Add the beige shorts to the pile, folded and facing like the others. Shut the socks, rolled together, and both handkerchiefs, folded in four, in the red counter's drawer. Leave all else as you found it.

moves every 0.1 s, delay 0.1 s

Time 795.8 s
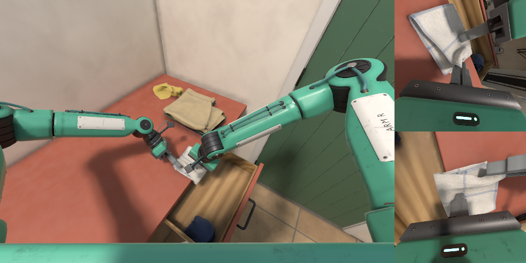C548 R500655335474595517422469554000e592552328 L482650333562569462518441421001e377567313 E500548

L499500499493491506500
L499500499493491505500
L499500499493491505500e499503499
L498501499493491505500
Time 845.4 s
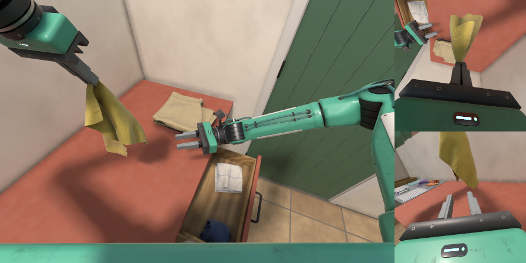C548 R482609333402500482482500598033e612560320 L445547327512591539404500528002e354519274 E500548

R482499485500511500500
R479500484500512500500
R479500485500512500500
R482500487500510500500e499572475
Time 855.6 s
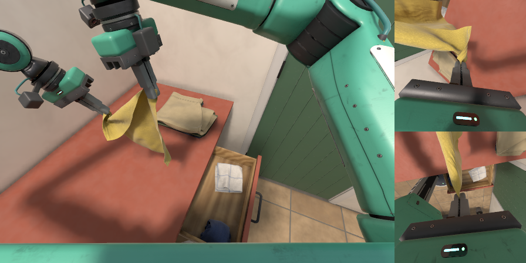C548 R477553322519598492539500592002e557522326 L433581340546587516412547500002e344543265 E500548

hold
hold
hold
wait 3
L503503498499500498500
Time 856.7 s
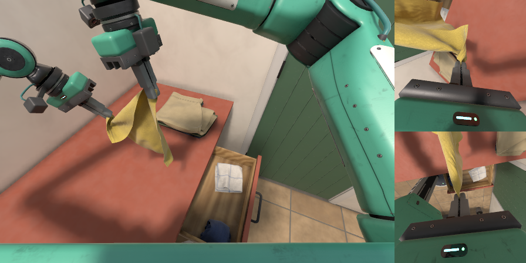C548 R477553322519598492539500592002e557522326 L435585339550586514414551499002e343545265 E500548

L516526490496500491500
L518528489496500490500
L519527488497500490500
L518522489497500492500
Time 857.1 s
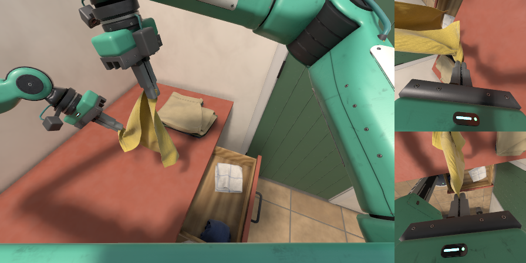C548 R477553322519598492539500592002e557522326 L441596335560579509421561496002e343550264 E500548

L516517491497500493500
L513513493498500495500
L510509494499500497510
L505504496499500498500
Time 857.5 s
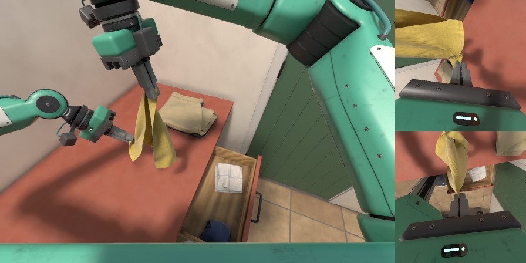C548 R477553322519598492539500592002e557522326 L447605332569573506428569493002e343553265 E500548

L502500498
hold
L501499499500500501514
L499497499
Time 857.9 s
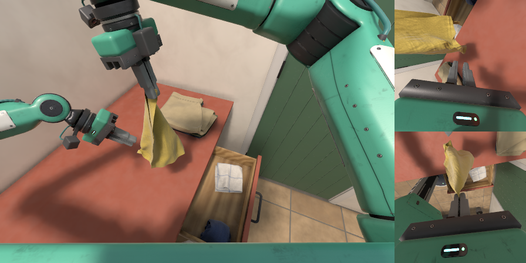C548 R477553322519598492539500592002e557522326 L448606331570571505429570493012e343554265 E500548

L496494499501500500504
L490489499
L485486498500500500500
L488490498498499499500
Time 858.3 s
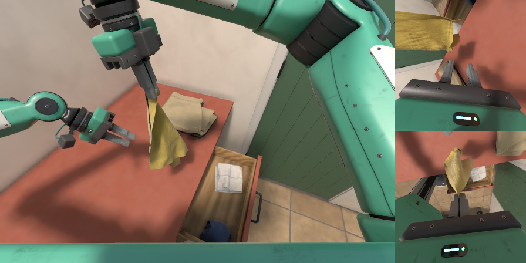C548 R477553322519598492539500592002e557522326 L446604331570572506429570493030e342554263 E500548

L493496498496497498500
L496499497494496497500
L494499495492494497500
L492499494490492496500
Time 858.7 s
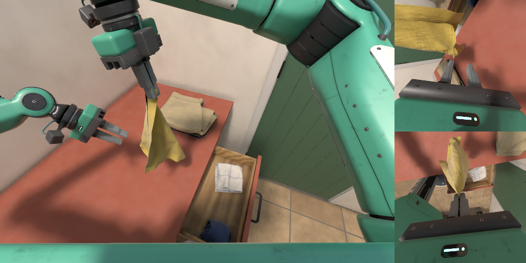C548 R477553322519598492539500592002e557522326 L442601331571570505431571487030e341554259 E500548

L491499493488491494500
L491499493487491494500
L491500493487491494503
L493500492487491494500
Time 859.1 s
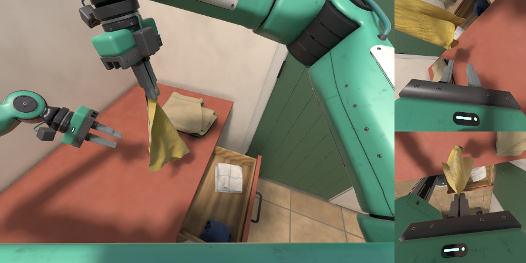C548 R477553322519598492539500592002e557522326 L438601328576565502440572466030e340556254 E500548

L494500492487491494500
L495501492487490494500
L496501492487490494500
L497501491487491494500
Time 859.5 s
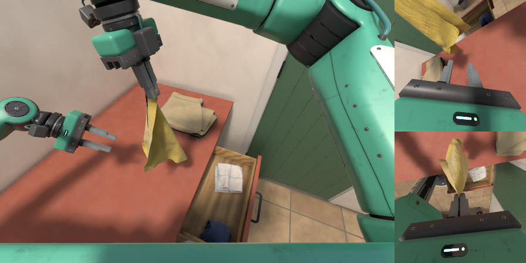C548 R477553322519598492539500592002e557522326 L434602326581558502453568444033e339558248 E500548

L498501491487491494500
L498502491487491494500
L499503491487491494500
L499503491487490494500
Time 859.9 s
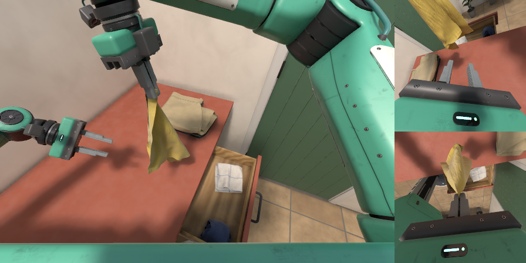C548 R477553322519598492539500592002e557522326 L433603323586552502466560428033e338559242 E500548

L499504491487490495500
L499505491488491495500
L499506492488491494500
L499507492487491494500
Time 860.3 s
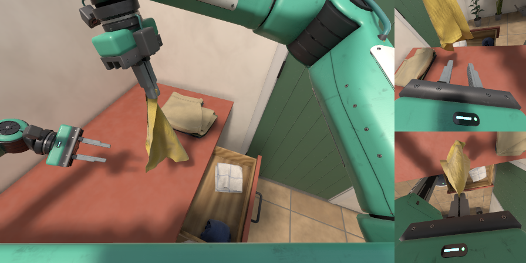C548 R477553322519598492539500592002e557522326 L432605319589544506484545412033e338560237 E500548

L499507492487490494500e501504489
L500507492487490494500e501504489
L500508492487491494500e502503490
L500509492488491494500e501502491
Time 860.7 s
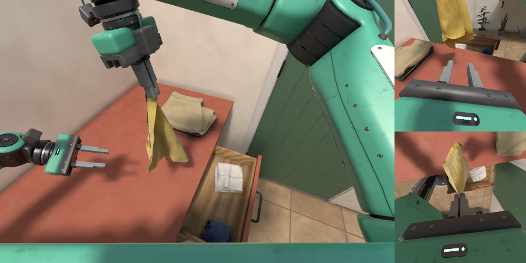C548 R477552322519598492539500592002e557522326 L431608316592538511501527404033e338560231 E500548

L501509492488491494500
L501509493489492495500
L501507494491493496500
L501505495493495497500
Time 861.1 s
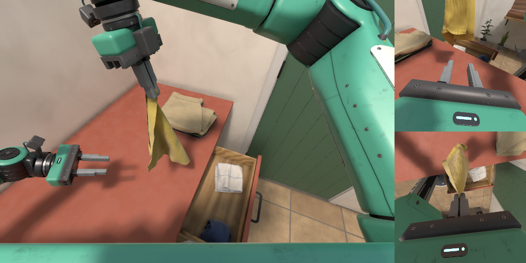C548 R477553322519598492539500592002e557522326 L431612313593532517515509402033e338561228 E500548

L501503496495497498500
L501501497497498499500
hold
hold
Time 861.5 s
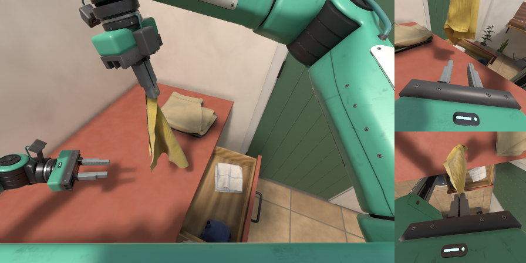C548 R477553322519598492539500592002e557522326 L431614312593531520521500402033e338561226 E500548

hold
hold
hold
hold
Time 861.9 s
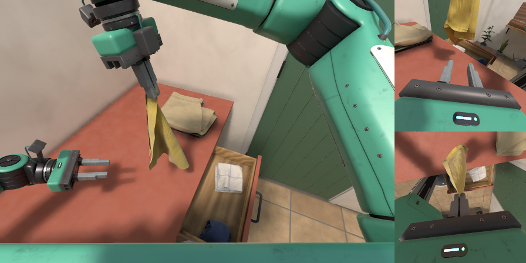C548 R477553322519598492539500592002e557522326 L431614312593531520521500402033e338561226 E500548

hold
hold
hold
hold
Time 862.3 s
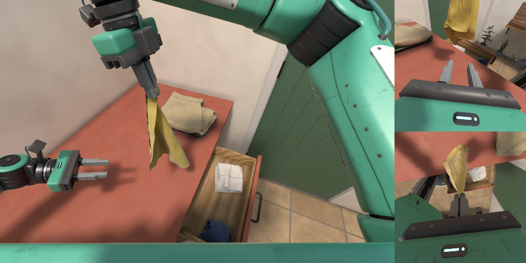C548 R477553322519598492539500592002e557522326 L431614312593531520521500402033e338561226 E500548

hold
hold
hold
hold
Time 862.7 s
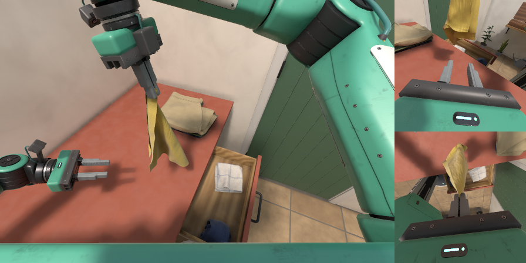C548 R477553322519598492539500592002e557522326 L431614312593531520521500402033e338561226 E500548

hold
hold
R501499500500501501500e501497499 L502499500500499500497
R501500501501503501500e503493497 L503498500500498500500
R502500501501505502500e504491497 L504498500501497500500
